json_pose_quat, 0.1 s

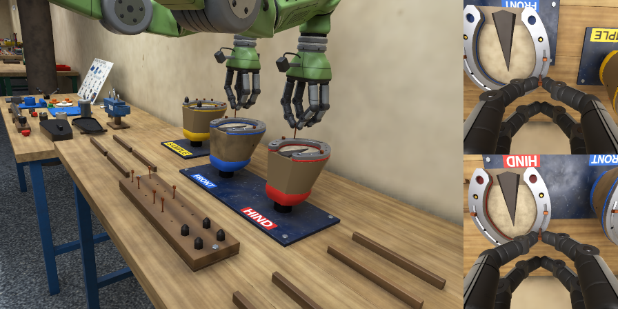R 614 -63 184, 0 0 -100, 0 100 0, 1, tips 19 -9 147, 18 8 147, -18 5 146, -18 -6 145. L 614 157 183, 0 0 -100, 0 100 0, 1, tips 18 7 146, 18 -10 146, -18 -5 146, -18 6 145. Base. Camera 58 -527 346, 58 74 -33, 80 -60 6
{"right": {"position": [0.614, -0.063, 0.184], "rotation": [0.002, 0.000, -1.000, 0.002], "gripper": 0.001, "thumb": [0.019, -0.009, 0.147], "index": [0.018, 0.008, 0.147], "middle": [-0.018, 0.005, 0.146], "ring": [-0.018, -0.006, 0.145]}, "left": {"position": [0.614, 0.157, 0.183], "rotation": [0.001, 0.000, -1.000, 0.001], "gripper": 0.001, "thumb": [0.018, 0.007, 0.146], "index": [0.018, -0.010, 0.146], "middle": [-0.018, -0.005, 0.146], "ring": [-0.018, 0.006, 0.145]}, "base": [0.000, 0.000, 0.000]}

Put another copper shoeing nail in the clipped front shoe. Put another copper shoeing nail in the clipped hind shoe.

{"right": {"position": [0.614, -0.062, 0.182], "rotation": [0.001, 0.000, -1.000, 0.002], "gripper": 0.000, "thumb": [0.019, 0.002, 0.142], "index": [0.018, -0.010, 0.139], "middle": [-0.018, -0.009, 0.138], "ring": [-0.018, 0.008, 0.139]}, "left": {"position": [0.615, 0.157, 0.181], "rotation": [-0.001, 0.000, -1.000, 0.001], "gripper": 0.000, "thumb": [0.018, -0.004, 0.141], "index": [0.018, 0.007, 0.139], "middle": [-0.018, 0.009, 0.138], "ring": [-0.018, -0.008, 0.138]}}
